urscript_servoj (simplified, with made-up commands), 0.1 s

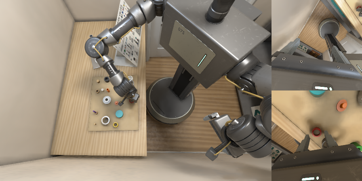R joints 76 12 -112 102 -69 -18 154, 418 -95 49, 0 0 -100, 42 -91 0, 50. L joints -11 139 38 140 -58 48 160, 304 317 471, -11 0 -99, -23 -97 3, 110. Torso joints 817. Base. Camera 530 178 1045, -17 -29 -94, -79 62 -5
right: servoj([1.3335, 0.2114, -1.9482, 1.7729, -1.1967, -0.3145, 2.6805])
right: rq_move(139)
left: servoj([-0.1876, 2.4215, 0.6575, 2.4406, -1.0080, 0.8375, 2.7989])
left: rq_move(0)
set_torso([0.817])
set_base([0.000, 0.000, 0.0000])

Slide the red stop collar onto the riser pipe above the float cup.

right: servoj([1.2964, 0.2061, -1.9614, 1.7227, -1.1668, -0.3359, 2.6354])
left: servoj([-0.1874, 2.4208, 0.6569, 2.4407, -1.0085, 0.8371, 2.7980])
set_base([0.000, 0.000, -0.0002])
